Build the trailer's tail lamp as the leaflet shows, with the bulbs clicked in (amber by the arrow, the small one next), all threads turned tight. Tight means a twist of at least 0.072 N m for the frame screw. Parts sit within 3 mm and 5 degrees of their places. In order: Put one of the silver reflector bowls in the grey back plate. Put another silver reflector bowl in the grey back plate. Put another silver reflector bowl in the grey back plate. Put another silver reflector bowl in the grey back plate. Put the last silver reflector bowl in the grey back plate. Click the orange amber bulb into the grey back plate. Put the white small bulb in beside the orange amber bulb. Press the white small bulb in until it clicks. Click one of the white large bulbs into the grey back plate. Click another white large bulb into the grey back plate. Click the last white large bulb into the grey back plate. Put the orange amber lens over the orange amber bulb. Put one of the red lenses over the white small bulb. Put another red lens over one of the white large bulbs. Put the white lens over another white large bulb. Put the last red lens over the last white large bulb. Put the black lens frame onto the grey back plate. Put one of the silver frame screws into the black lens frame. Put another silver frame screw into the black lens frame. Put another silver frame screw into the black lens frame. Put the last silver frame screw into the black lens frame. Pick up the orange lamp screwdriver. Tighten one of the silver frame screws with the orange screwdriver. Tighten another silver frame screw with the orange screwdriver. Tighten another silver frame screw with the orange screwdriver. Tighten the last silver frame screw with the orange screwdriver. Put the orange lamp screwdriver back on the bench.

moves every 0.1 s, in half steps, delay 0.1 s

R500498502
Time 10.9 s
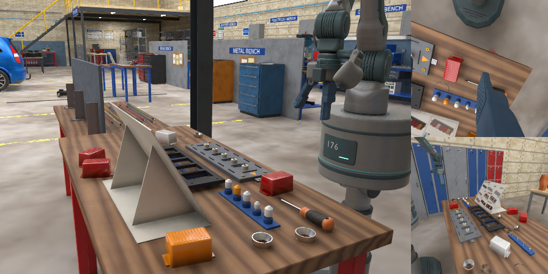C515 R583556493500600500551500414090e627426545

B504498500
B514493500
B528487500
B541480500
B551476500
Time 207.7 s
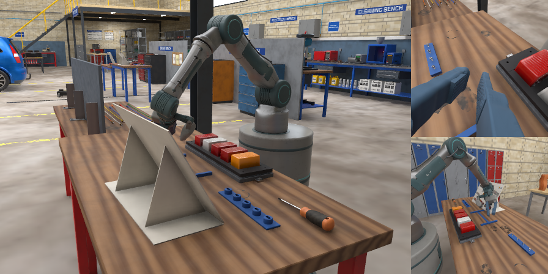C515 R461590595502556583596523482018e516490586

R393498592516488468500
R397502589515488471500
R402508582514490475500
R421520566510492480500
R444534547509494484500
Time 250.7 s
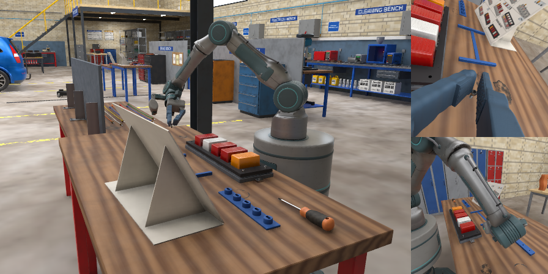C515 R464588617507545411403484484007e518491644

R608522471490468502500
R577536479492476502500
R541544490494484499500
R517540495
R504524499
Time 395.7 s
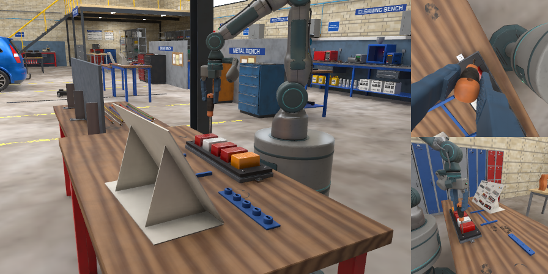C515 R508566623501600503583501445031e589454609

R491498485498626502500
R488498488498626502500
R484498493498626502500
R483500495498626502500
R484500501501626504500
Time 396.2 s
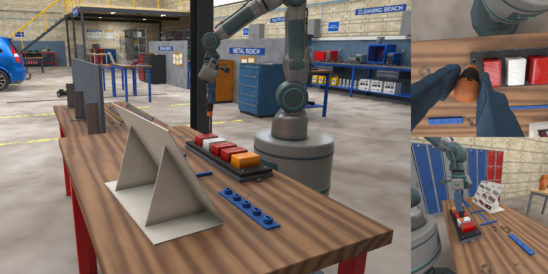C515 R504566621503600501488501401031e584454610

R484500503501626504500
R485500509501626504500
R488500512500626502500
R491500516500626502500
R495500517502626502500
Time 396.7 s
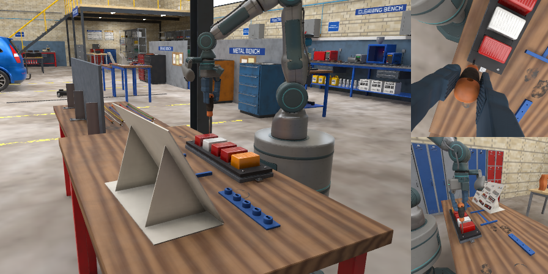C515 R500566623502600498406501466031e580454611

R499500518502626500500
R502500520502624500500
R508500521502624500500
R512500518502626500500
R517500515502626498500
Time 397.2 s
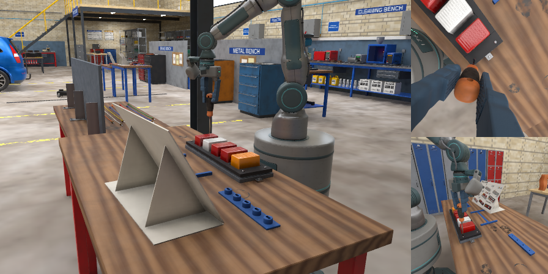C515 R500566627499600497420501560031e580454611

R519500513502622498500
R518500509502600498500
R515500505500572498500
R509500502500538498500
hold
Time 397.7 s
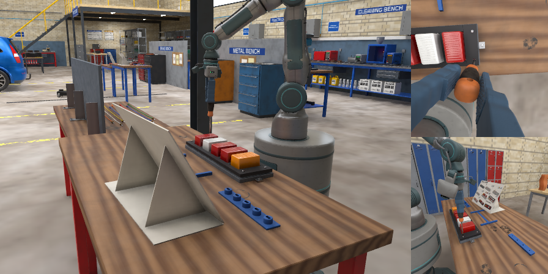C515 R503566630497600498495501600031e584454610

R504500499502502498500
hold
hold
hold
R502494500
R498488500502496498500
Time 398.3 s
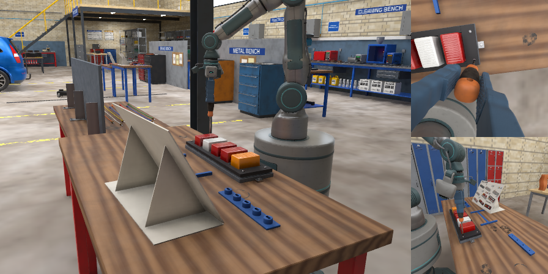C515 R503566629497600499497501600031e584454610

R498486498502482498500
R495488497500464498500
R493492493500430500500
R488494490500398500500
R491496485500380500500
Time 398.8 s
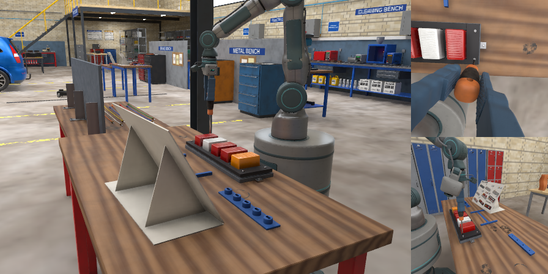C515 R501564629499600499462501593031e582454611

R493496483500378500500
R497496482498378500500
R501498482498378500500
R504498481500376500500
R509498482500376500500
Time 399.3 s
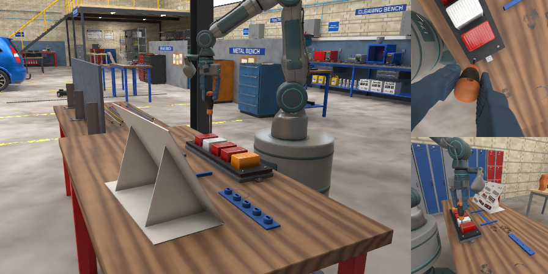C515 R499564625501600498401501511031e581454611

R511496484500378500500
R513496485498378500500
R518496488500378500500
R521498492500376500500
R522498496500376500500
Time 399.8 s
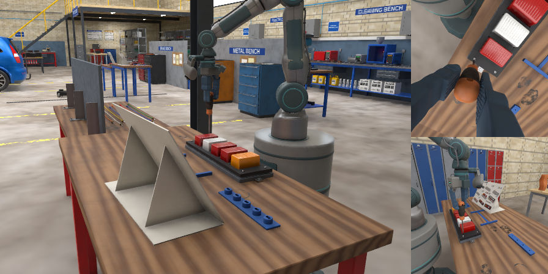C515 R502564621501600500443501418031e584454610

R520498500500376498500
R522496506500378498500
R520496508502378500500
R516496511502376500500
R515498513502376500500
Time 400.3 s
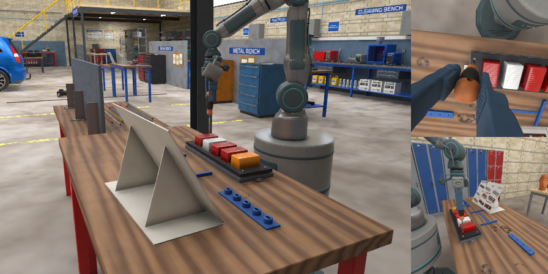C515 R506564622501600501536501407031e588454609

R512498518500378498500
R508498519500380500500
R503498516502394500500
R500498512502412500500
R500496510502440500500
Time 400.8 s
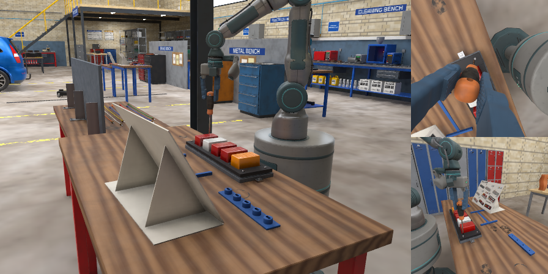C515 R508564625499600501599501484031e590454609

R501496506502462500500
R503498504500482502500
hold
hold
hold
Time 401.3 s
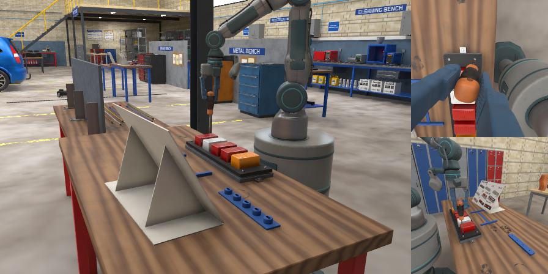C515 R508564627499600501599501516031e590454609

R502500500
R504504501
R504508501
R504508501500502500500
R507504497500522500500
R509502492500548500500
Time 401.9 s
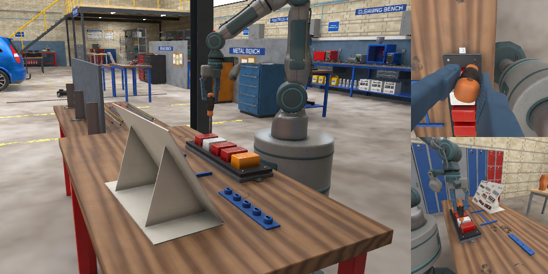C515 R508566627499600501599501515031e589454609

R507500484500584500500
R504500481500610500500
R498500478498622500500
R492500481498624500500
R489500484496626501500
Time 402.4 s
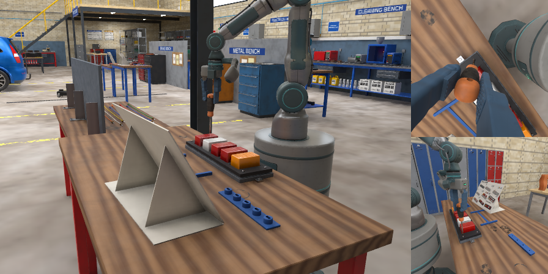C515 R509566624500600503583502445031e589454609

R485500487496626503500
R484500491498626502500
R483500495498626502500
R482500501499626504500
R483500505501626504500
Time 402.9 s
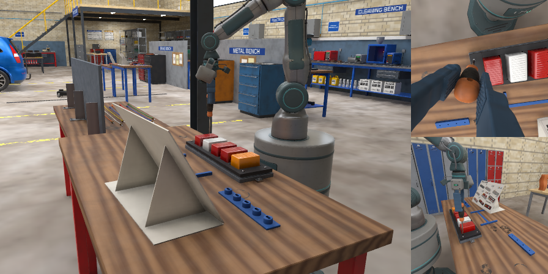C515 R504566621503600501488501401031e584454610

R483500509500626502500
R487500515500626502500
R491500518502626502500
R496500519502626502500
R500500520504626501500
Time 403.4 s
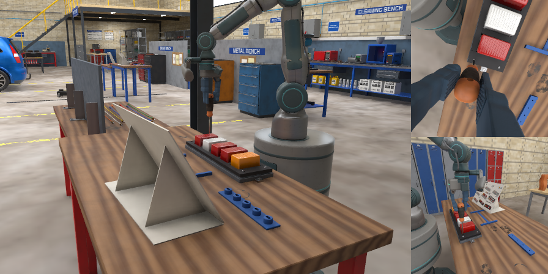C515 R500566623501600497403501476031e580454611

R504500522502628500500
R508500521502628500500
R512500518502626498500
R515500515502626498500
R519500513502622498500
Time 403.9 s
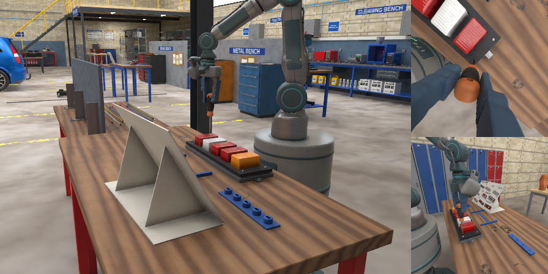C515 R500566628499600497427501569031e581454611

R516500507502600498500
R511498504502572498500
R504492501502538498500
R500486502500512498500
R498484500500486498500
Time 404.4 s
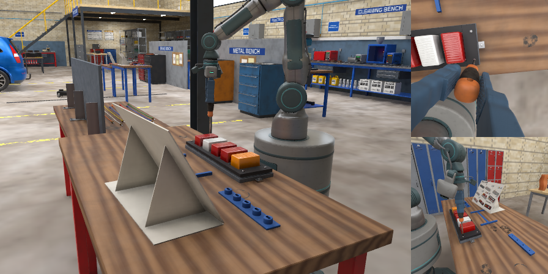C515 R503566629498600499495501600031e584454610

R497488496500464500500
R493492493500430500500
R490494490500398500500
R489498486500380500500
R493498483500378502500
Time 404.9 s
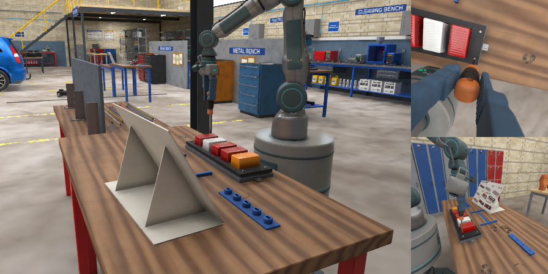C515 R501564628500600498452501588031e582454611

R499496482500378502500
R502496481500378500500
R504498481500378500500
R507498482498378500500
R511498484498376500500
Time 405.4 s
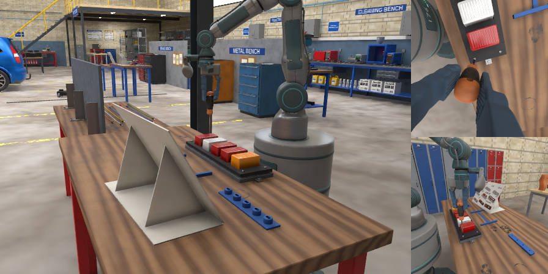C515 R500564624501600499400501500031e581454610

R515496485500376500500
R518496488500378500500
R521496492500378500500
R522498498500376498500
R520498500502376500500
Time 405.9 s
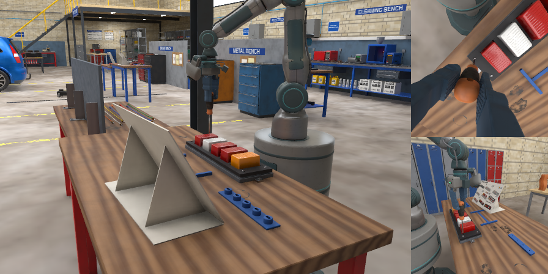C515 R503564621501600500453500412031e584454610

R521498504500378500500
R520496508500378500500
R517496513502376498500
R513498516502376498500
R511498516502376500500
